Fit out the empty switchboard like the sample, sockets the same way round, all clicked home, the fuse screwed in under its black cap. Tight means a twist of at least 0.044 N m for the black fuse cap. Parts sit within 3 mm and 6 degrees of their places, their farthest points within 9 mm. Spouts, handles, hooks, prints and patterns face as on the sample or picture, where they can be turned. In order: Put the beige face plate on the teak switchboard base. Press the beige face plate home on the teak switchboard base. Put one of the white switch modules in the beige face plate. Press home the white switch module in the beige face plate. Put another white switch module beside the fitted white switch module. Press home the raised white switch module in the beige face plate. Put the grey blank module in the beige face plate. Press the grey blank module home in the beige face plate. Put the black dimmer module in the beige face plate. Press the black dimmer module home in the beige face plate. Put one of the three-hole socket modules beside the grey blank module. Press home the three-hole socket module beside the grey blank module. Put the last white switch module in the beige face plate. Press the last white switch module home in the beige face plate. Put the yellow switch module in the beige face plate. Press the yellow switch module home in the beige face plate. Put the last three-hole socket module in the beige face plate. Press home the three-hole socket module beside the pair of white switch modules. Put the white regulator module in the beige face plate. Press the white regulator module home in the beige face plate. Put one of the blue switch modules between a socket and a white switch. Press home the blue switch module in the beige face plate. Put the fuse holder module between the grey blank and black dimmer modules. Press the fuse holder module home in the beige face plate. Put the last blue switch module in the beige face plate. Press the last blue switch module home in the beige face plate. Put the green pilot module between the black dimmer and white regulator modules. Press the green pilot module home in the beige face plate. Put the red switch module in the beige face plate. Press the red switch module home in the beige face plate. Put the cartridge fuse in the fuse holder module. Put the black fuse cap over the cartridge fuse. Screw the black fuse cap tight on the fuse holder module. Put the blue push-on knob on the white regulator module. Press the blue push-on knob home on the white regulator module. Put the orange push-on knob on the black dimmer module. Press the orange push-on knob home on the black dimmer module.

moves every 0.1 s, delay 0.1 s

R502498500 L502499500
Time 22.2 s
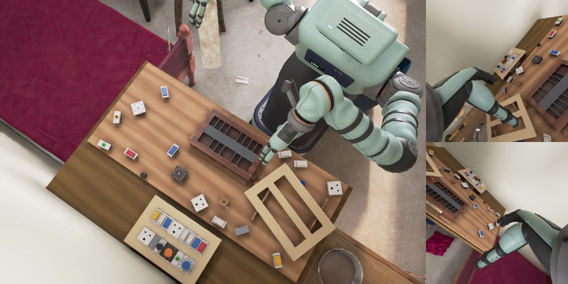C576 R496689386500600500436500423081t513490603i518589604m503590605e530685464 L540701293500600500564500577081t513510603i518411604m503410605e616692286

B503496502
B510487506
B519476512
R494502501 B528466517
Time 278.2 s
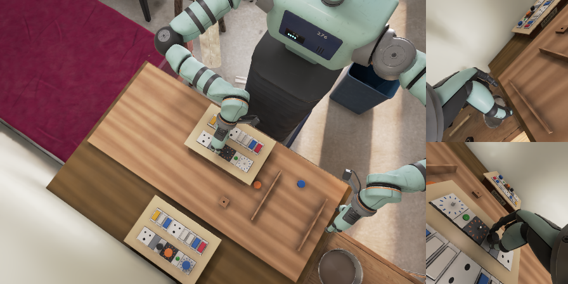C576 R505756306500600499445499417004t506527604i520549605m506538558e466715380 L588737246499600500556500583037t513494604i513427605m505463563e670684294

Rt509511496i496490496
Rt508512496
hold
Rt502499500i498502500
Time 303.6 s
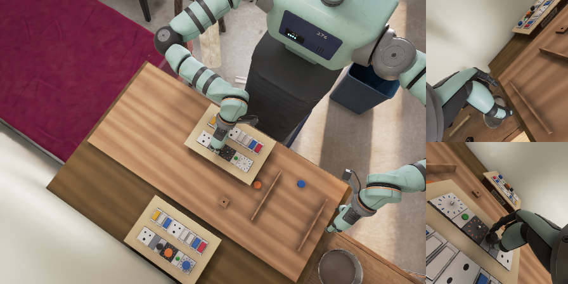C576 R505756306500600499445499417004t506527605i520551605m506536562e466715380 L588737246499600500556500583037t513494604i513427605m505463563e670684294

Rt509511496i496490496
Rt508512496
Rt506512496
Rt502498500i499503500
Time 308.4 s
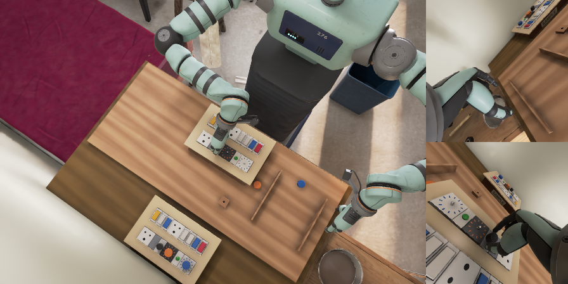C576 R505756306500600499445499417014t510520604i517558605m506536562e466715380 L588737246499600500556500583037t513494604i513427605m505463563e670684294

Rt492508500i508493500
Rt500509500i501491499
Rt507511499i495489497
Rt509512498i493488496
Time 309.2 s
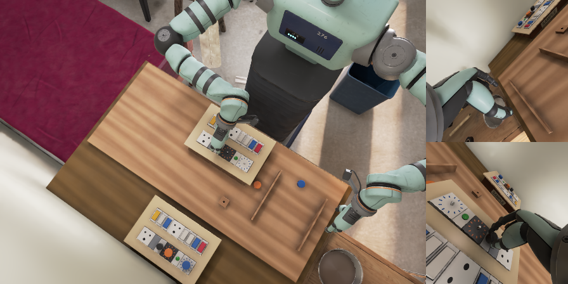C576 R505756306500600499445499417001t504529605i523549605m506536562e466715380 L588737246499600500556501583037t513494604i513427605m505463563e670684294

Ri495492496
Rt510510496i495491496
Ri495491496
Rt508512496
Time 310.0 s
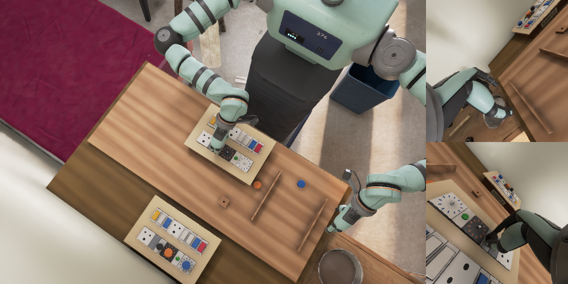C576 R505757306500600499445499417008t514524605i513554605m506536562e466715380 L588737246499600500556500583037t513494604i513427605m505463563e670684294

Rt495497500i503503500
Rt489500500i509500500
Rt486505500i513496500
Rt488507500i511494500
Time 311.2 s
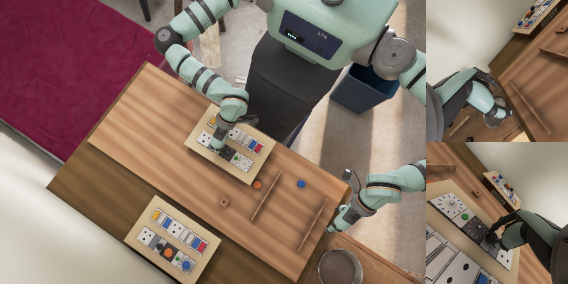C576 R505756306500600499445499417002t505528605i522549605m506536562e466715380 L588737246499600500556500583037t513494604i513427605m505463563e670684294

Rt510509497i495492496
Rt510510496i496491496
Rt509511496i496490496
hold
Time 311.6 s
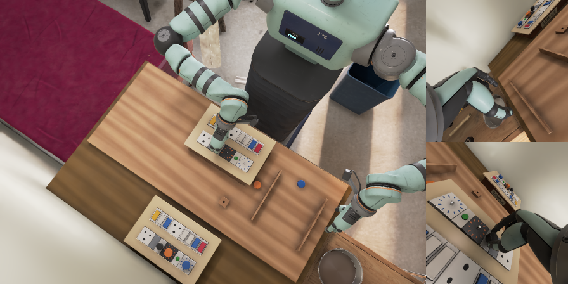C576 R505757306500600499445499417006t510526605i516552605m506536562e466715380 L588737246499600500556500583037t513494604i513427605m505463563e670684294

Rt503499500i497502500
Rt502496500i499504500
Rt501495500i499505500
Rt498496500i502504500
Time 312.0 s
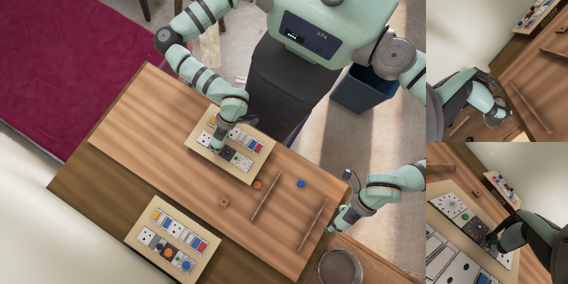C576 R505756306500600499445499417010t514523605i513555605m506536562e466715380 L588737246499600500556500583037t513494604i513427605m505463563e670684294

Rt492499500i507501500
Rt487503500i512497500
Rt487507500i512494500
Rt493508500i507493500
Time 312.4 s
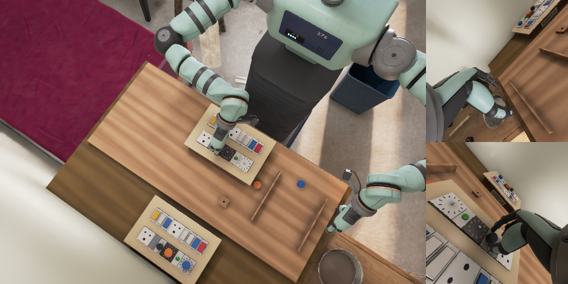C576 R505756306500600499445499417012t504522605i522556605m506536562e466715380 L588737246499600500556500583037t513494604i513427605m505463563e670684294

Rt501510499i499491499
Rt508512498i494488497
Rt509511498i493488496
Rt510506499i496493497
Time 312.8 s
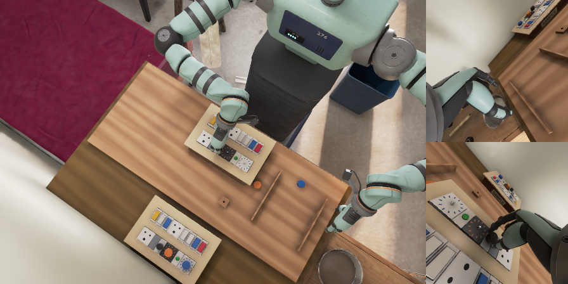C576 R505757306500600499445499417000t502531604i524547605m506536562e466715380 L588737246499600500556500583037t513494604i513427605m505463563e670684294

Ri496493497
Rt510506499i495493497
Rt510508498
Rt510509497i495492496
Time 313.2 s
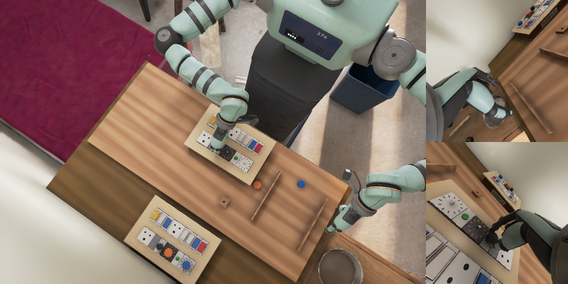C576 R505756306500600499445499417003t505528605i521549605m506536562e466715380 L588737246499600500556500583037t513494604i513427605m505463563e670684294

Rt510510496i495491496
hold
Rt508512496i497490496
hold
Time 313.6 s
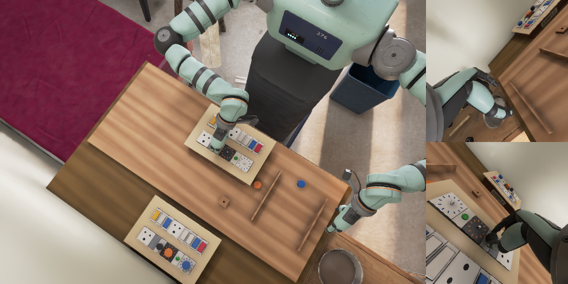C576 R505757306500600499445499417006t511525605i515552605m506536562e466715380 L588737246499600500556500583037t513494604i513427605m505463563e670684294

Rt502498500i498503500
Rt501495499i498506500
Rt500495500i500505500
Rt495497500i505503500
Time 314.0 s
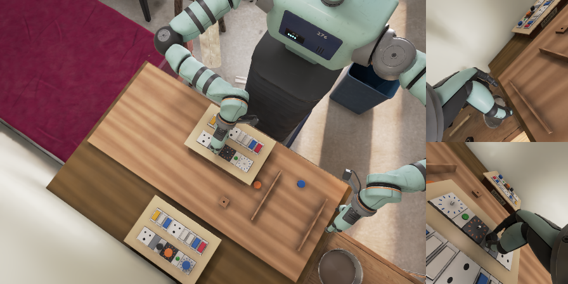C576 R505756306500600499445499417011t514522604i512556605m506536562e466715380 L588737246499600500556501583037t513494604i513427605m505463563e670684294

Rt489501500i511498500
Rt486505500i512495500
Rt490507500i509493500
Rt498509500i502492500
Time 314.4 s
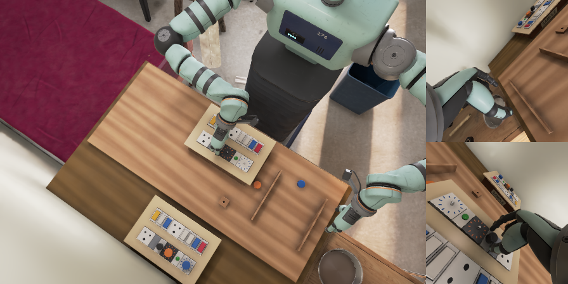C576 R505756306500600499445499417010t501523605i524555605m506536562e466715380 L588737246499600500556500583037t513494604i513427605m505463563e670684294

Rt506511499i496489498
Rt509512498i493488496
Rt510507499i495492497
hold
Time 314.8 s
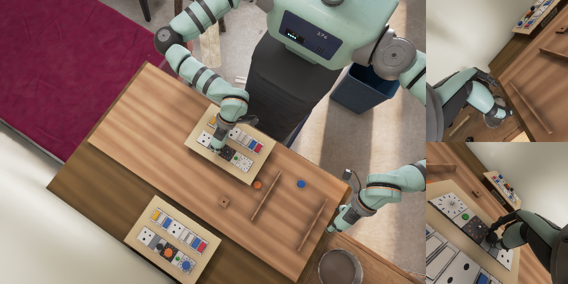C576 R505757306500600499445499417000t502531604i523548605m506536562e466715380 L588737246499600500556500583037t513494604i513427605m505463563e670684294

Rt510506499i496493497
Rt510507498i495493497
Rt510508497i494492496
Rt510509497
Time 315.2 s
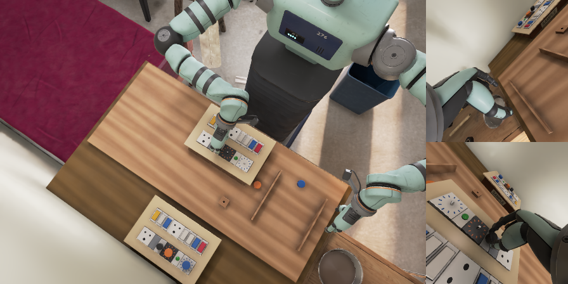C576 R505756306500600499445499417003t506527605i521550605m506536562e466715380 L588737246499600500556500583037t513494604i513427605m505463563e670684294

Rt509510496i496490496
Rt508512496i497490496
hold
Rt504499500i498502500
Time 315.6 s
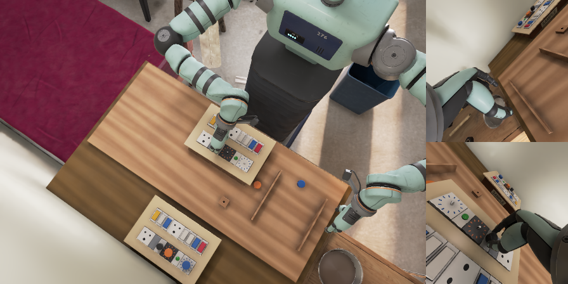C576 R505757306500600499445499417006t511525605i514552605m506536562e466715380 L588737246499600500556500583037t513494604i513427605m505463563e670684294

Rt503496500i499505500
Rt503495500i499505500
Rt497496500i502504500
Rt491499500i508500500
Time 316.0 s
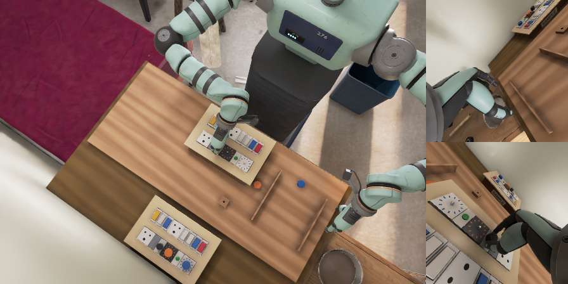C576 R505756306500600499445499417013t514521605i513557605m506536562e466715380 L588737246499600500556501583037t513494604i513427605m505463563e670684294

Rt486504500i512496500
Rt488507500i512494500
Rt495508500i506493500
Rt503510499i498491498
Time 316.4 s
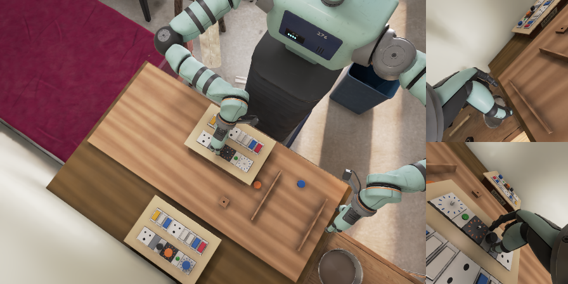C576 R505756306500600499445499417008t499525605i526553605m506536562e466715380 L588737246499600500556500583037t513494604i513427605m505463563e670684294

Rt509512499i493488497
Rt511508499
hold
Ri496493497
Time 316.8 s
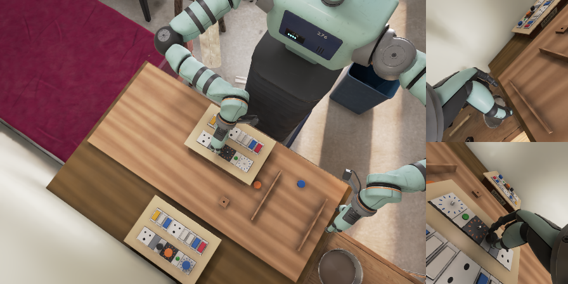C576 R505756306500600499445499417000t503530605i523548605m506536562e466715380 L588737246499600500556501583037t513494604i513427605m505463563e670684294

Rt510507498i495493497
Rt510508497i494492496
Rt511508497i494492496
Rt511509497
Rt512510497i496491497
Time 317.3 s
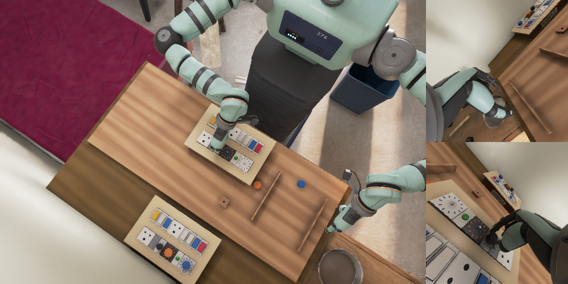C576 R505757306500600499445499416003t504527604i519550605m506536562e466715380 L588737246499600500556500583037t513494604i513427605m505463563e670684294

hold
Rt508510497
Rt507506498i499494498
Rt506497500i499502500
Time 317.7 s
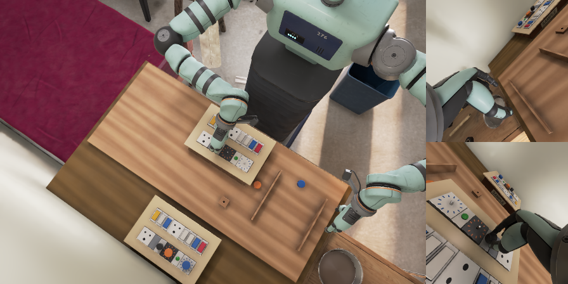C576 R505757306500600499445499416005t508527604i514552605m506536562e466715381 L588737246500600500556500583037t513494604i513427605m505463563e670684294

Rt506493501i499506500
hold
Rt502497500
Rt499499500i500502500
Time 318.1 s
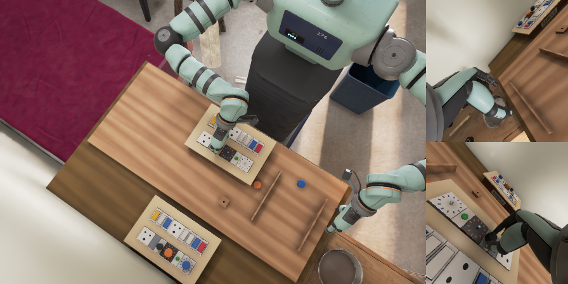C576 R505756306500600499445499417013t514521605i512556605m506536562e466715380 L588737246499600500556501583037t513494604i513427605m505463563e670684294

Ri501501500
Rt501500500i500499500
Rt499500500i500501500
Rm499500501
Rt499500500i500501500
R500494501t500498500i500502500
R500487501
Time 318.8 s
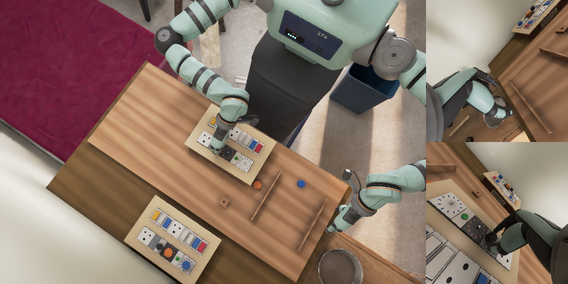C576 R505756306500600499445499417015t513520605i513559605m505536562e466715380 L588737246499600500556500583037t513494604i513427605m505463563e670684294

R497486496
R492491487
R492497488
R496501495
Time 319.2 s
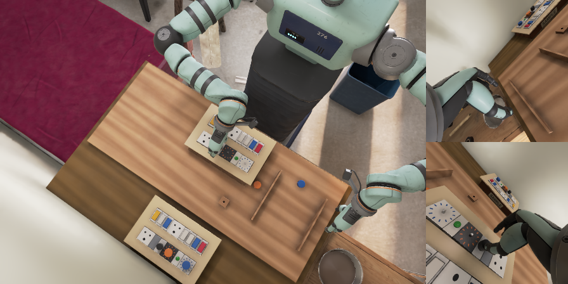C576 R503752302500600499445499417018t513518605i513560605m505536563e466712379 L588737246499600500556501583037t513494604i513427605m505463563e670684294

R498504500
R499506502
R500505502
hold
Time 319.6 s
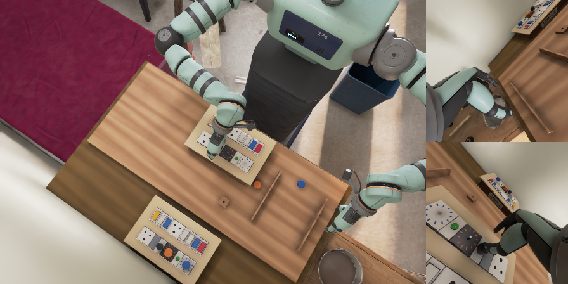C576 R502753301500600499445499417017t513519604i513560605m505536563e466713379 L588736246499600500556501583037t513494604i513427605m505463563e670684294

hold
R499505501
Rt501499500 Li500502500
R500499502t501492500i500506500 L499499503t500495500i500506500
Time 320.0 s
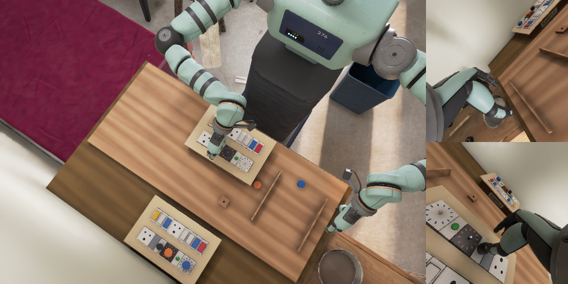C576 R503753301501600499445500417017t512518604i513560605m505536563e467713379 L588737246499600500556501583036t513494604i513427605m505463563e670684294

R500490502t501485500i500512500 L499502507
R496476504t501484500 L497506514t500495500i500506500
R491464508t500493500 L494510522t500495500
R482464515t500499500 L489515532t500498500
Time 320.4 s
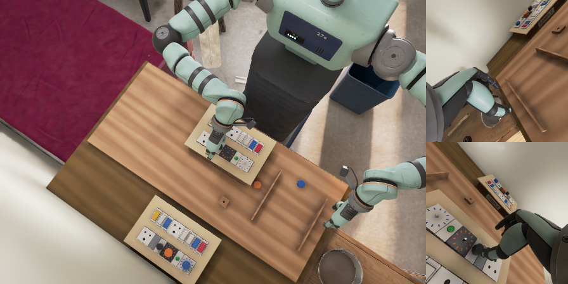C576 R501747302500600499445499417036t513505604i513571605m505536563e466710379 L587739249500600500556500583028t513489604i513434605m505463563e670685294

R471470522i500501500 L485520540t500494500i500506500m500500498
R462481528 L484526542500499500500t500501500i500501500m499500500
R457492530501500500500t500501500 L485530539t500495500i500505500m500500499
R456498530 L487530533t499500500i500498500m500500501
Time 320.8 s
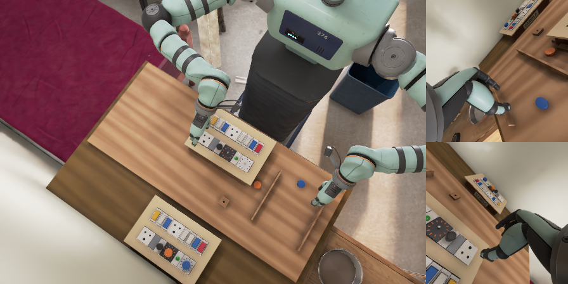C576 R488736312500600499445499417037t513505604i513572605m505536563e458703390 L581750266499600499555501584023t513486604i513438605m505464562e668689292

R457499530 L490527525
R457499531 L495522517t500501500
R457499531 L498518509
R457498531 L499512504
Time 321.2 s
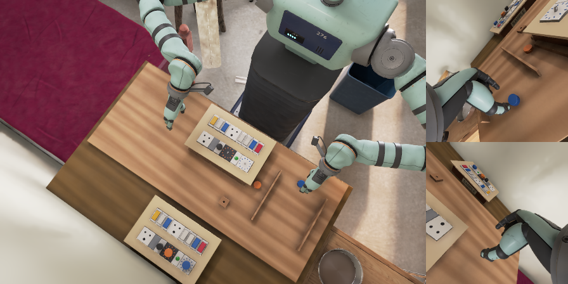C576 R468737325500600499445499416036t513506604i513572605m505536563e453701411 L577762275500600499555501584023t512485604i513436605m505464562e663698289

R457498531 L500507502
R459499529 L501503501
R462499527501501500500
R470499522 L501499500
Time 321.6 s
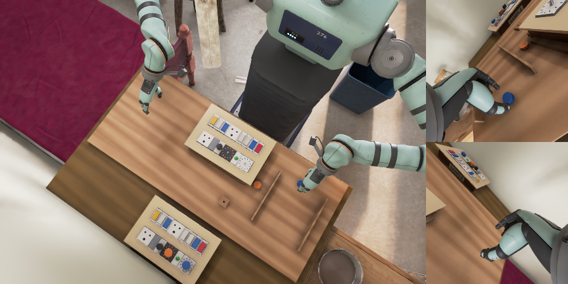C576 R449736338500600499445500417036t513506604i513572605m505536563e453696430 L577765276499600500555501584023t513485604i513436605m505463562e662701289

R481499514
R491499507
R497498503
hold
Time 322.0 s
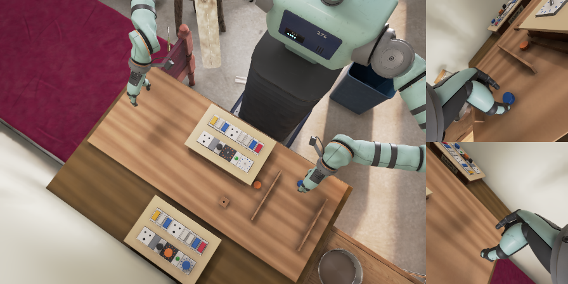C576 R442736343500600500444500417036t513506604i513572605m505536563e454693437 L577765276500600500555501584023t513485604i513436605m505463562e662701289

hold
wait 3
R502499500 L500499501
hold
hold
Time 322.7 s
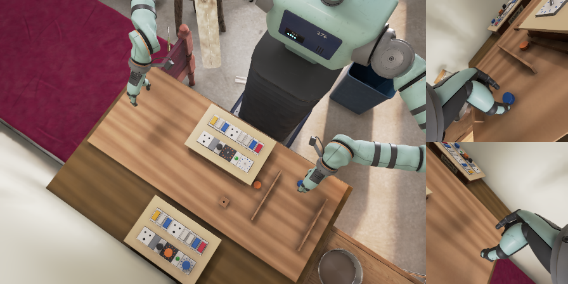C576 R442737343500600500444500417036t513506604i513572605m505536563e454693437 L577765276500600500555501584023t513485604i513436605m505463562e662701289

hold
L500503501500499500500
L500507500
L500509500
L501509501t500497500i500502500
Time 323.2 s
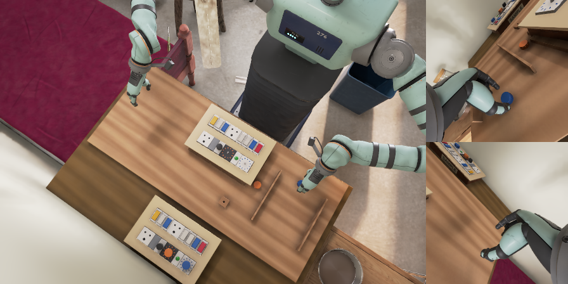C576 R442737343500600500444500417036t513506604i513572605m505536563e454693437 L577767276500600500554500584023t513485604i513436605m505463562e662703288

L501507501t500495500i500504500
L501504500
L501502500t500496500i500504500
Lt500496500i500504500
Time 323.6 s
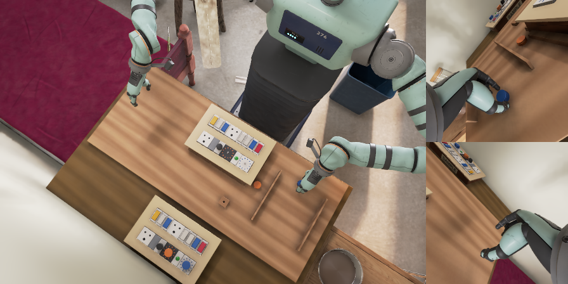C576 R442737343500600500444500417036t513506604i513572605m505536563e454693437 L577771276500600500554500584018t513482604i513439605m505464562e661705288

L500499501i500504500
Lt500496500i500504500
Lt500499500i500502500
Lt500496499i500504499m500500499
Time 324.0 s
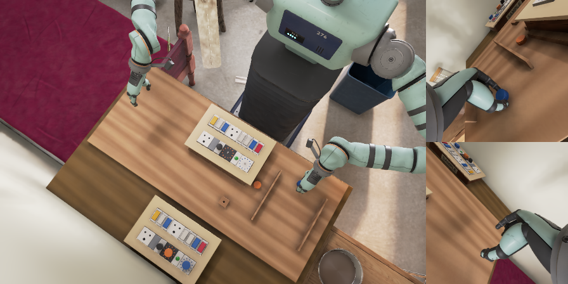C576 R442737343500600500444500417036t513506604i513572605m505536563e454693437 L577771276500600500554500584013t513478604i513442605m505464562e661706288

Lt501491498i501509498m500500497
L501497501t501487496i502512496
L501492501m500500497
L500485501t501487497i502512497m500500497
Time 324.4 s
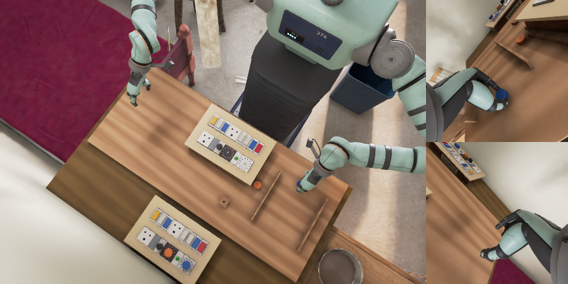C576 R442737343500600500444500417036t513506604i513572605m505536563e454693437 L577771276500600500554501584011t513477604i513444605m505463560e661705288

L496474502i501512497
L489464504m500500497e491481494
L478463508
L467470512
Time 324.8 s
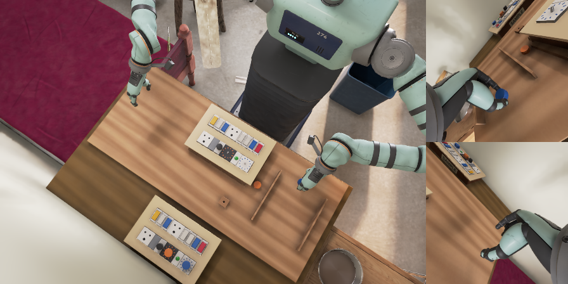C576 R442736343500600500444500417036t513506604i513572605m505536563e454693437 L574760276499600500554501584010t513476604i513444605m505463557e660700287

L458482514m500500498
L452491516
L450496517500501500500
L451498517m500499499
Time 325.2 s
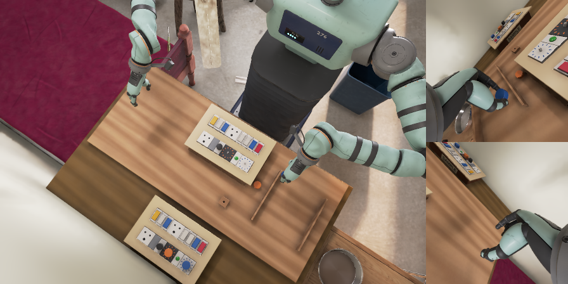C576 R442737343500600500444500417036t513506604i513572605m505536563e454693437 L556752282500600500554500584010t513476604i513444605m505463554e641701281

L452498517
L455499516
L464501513
L475502509
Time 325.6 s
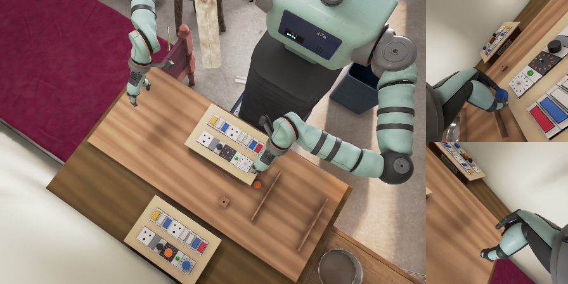C576 R442737343500600500444500417036t513506604i513572605m505536563e454693437 L535752289501600500555500584011t513476604i513444605m505462553e617704280

L487502505
L496502502
L500501501
hold
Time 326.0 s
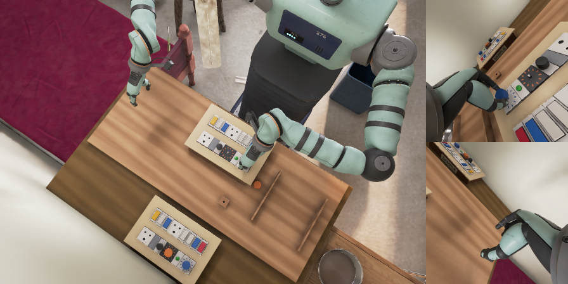C576 R442737343500600500444500417036t513506604i513572605m505536563e454693437 L527753292500600500555500584011t513476604i513444605m505462553e609705282

hold
L502499501
L502500502
L502501502
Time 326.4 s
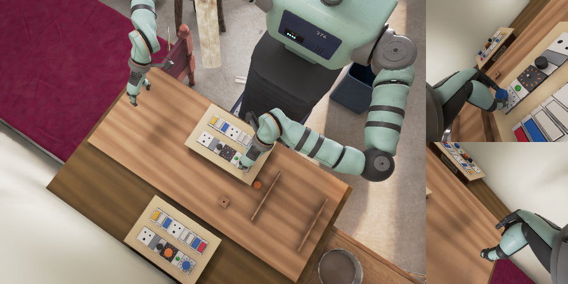C576 R442737343500600500444500417036t513506604i513572605m505536563e454693437 L527754292500600500555500584011t513476604i513444605m505462553e609706282

L502501501
L502502500
L501503500
hold
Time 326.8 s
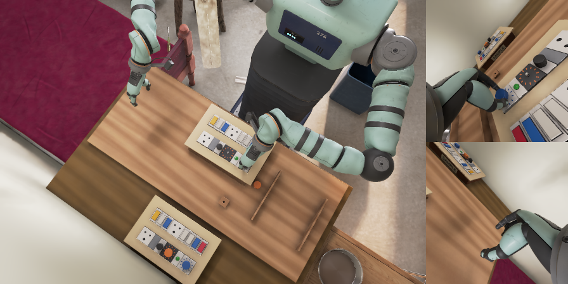C576 R442737343500600500444500417036t513506604i513572605m505536563e454693437 L527755292500600500555500584011t513476604i513444605m505462553e609706282

hold
Lt500488496m500500499
hold
hold
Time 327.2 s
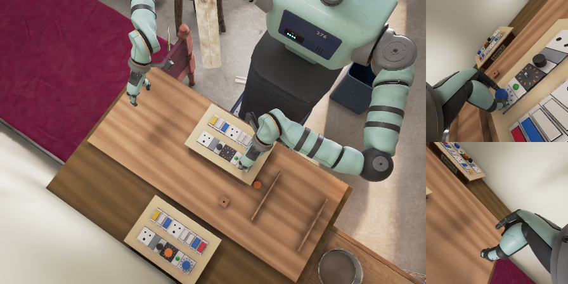C576 R442737343500600500444500417036t513506604i513572605m505536563e454693437 L527756292500600500555500584010t513476604i513444605m505462553e609707282

hold
L502499500
hold
hold
